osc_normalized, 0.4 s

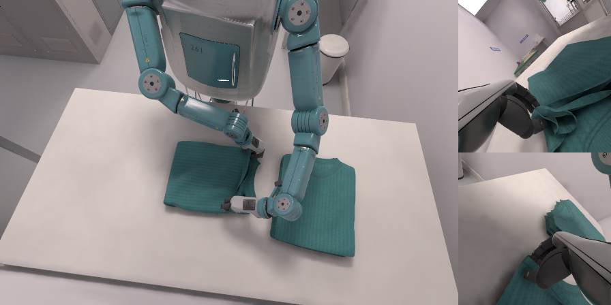R 305 205 35, 3 -22 -97, -11 97 -23, 17, tips 15 32 123, 21 64 125, 4 65 125. L 534 210 44, 6 -27 -96, -20 94 -28, 26, tips 16 -27 124, 21 -69 125, 4 -68 125. Base. Camera 672 225 860, -38 -11 -92, -29 96 1

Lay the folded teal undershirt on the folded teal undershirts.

[-0.006, 0.034, -0.003, 0.082, 0.015, 0.001, 0.14, 0.001, -0.008, 0.000, 0.000, 0.015, 0.001, 0.000, 0.029, 0.000, -0.007, 0.036, 0.001, 0.106, 0.023, -0.001, -0.18, 0.006, 0.005, -0.001, 0.001, -0.032, 0.001, 0.001, -0.040, 0.000, 0.000, 0.000, 0.000]
